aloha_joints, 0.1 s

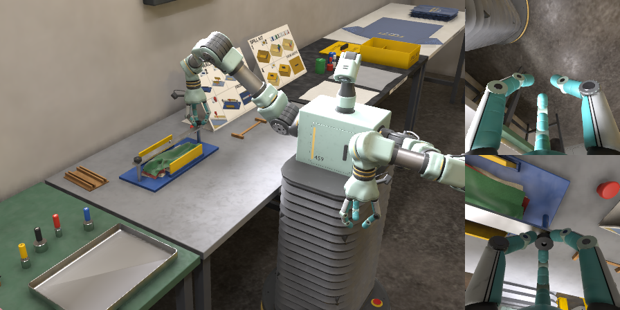R joints 152 31 82 105 17 73 -133, 66 -616 933, 2 11 -99, -99 16 0, 25, tips 0 -18 146, 19 11 146, -17 12 146. L joints 112 48 -87 116 -112 126 117, 405 221 971, 0 0 -100, 0 100 0, 31, tips 0 23 147, 20 -12 147, -21 -12 146. Torso joints 217. Base. Camera 1580 598 1822, -73 -50 -48, -57 82 0
[1.960, 0.836, -1.515, 2.028, -1.956, 2.195, 2.038, 0.22, 0.000, 0.023, 0.147, 0.020, -0.012, 0.147, -0.021, -0.012, 0.146, 2.647, 0.543, 1.429, 1.830, 0.297, 1.270, -2.322, 0.18, 0.000, -0.018, 0.146, 0.019, 0.011, 0.146, -0.017, 0.012, 0.146, 0.217, 0.000, 0.000, 0.000]

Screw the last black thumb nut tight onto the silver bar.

[1.960, 0.835, -1.515, 2.027, -1.956, 2.196, 2.038, 0.22, 0.000, 0.023, 0.147, 0.020, -0.012, 0.147, -0.021, -0.012, 0.147, 2.524, 0.573, 1.341, 1.859, 0.456, 1.404, -1.998, 0.07, 0.000, -0.014, 0.144, 0.011, 0.008, 0.143, -0.011, 0.007, 0.143, 0.217, 0.000, 0.000, 0.000]
